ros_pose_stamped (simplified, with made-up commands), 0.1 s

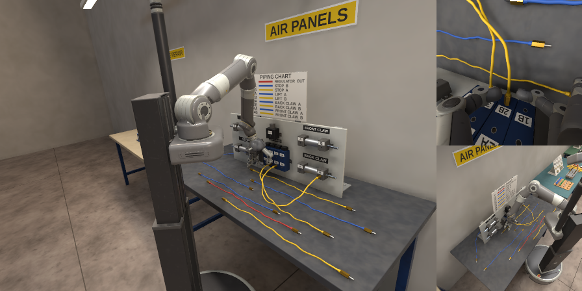R 400 441 100, 35 -16 -93, -61 71 -35, 26, tips 0 -26 158, 30 123 158, 0 24 160, -30 123 159. Base. Camera 197 -926 701, -5 95 -31, 99 2 -10
pose: {position: {x: 0.3996, y: 0.4408, z: 0.0998}, orientation: {x: -0.353, y: 0.915, z: -0.137, w: 0.136}}
gripper: {position: 0.0259}
thumb: {thumb_x: 0.0000, thumb_y: -0.0256, thumb_z: 0.1577}
index: {index_x: 0.0303, index_y: 0.1234, index_z: 0.1581}
middle: {middle_x: 0.0000, middle_y: 0.0236, middle_z: 0.1600}
ring: {ring_x: -0.0303, ring_y: 0.1230, ring_z: 0.1586}
base: {forward: 0.0000, left: 0.0000, turn_left: 0.000}

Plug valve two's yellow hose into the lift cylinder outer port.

pose: {position: {x: 0.3885, y: 0.4384, z: 0.1265}, orientation: {x: -0.345, y: 0.919, z: -0.136, w: 0.134}}
gripper: {position: 0.0252}
thumb: {thumb_x: 0.0000, thumb_y: -0.0251, thumb_z: 0.1580}
index: {index_x: 0.0303, index_y: 0.1246, index_z: 0.1570}
middle: {middle_x: 0.0000, middle_y: 0.0228, middle_z: 0.1598}
ring: {ring_x: -0.0303, ring_y: 0.1252, ring_z: 0.1567}
base: {forward: -0.0003, left: 0.0000, turn_left: 0.000}
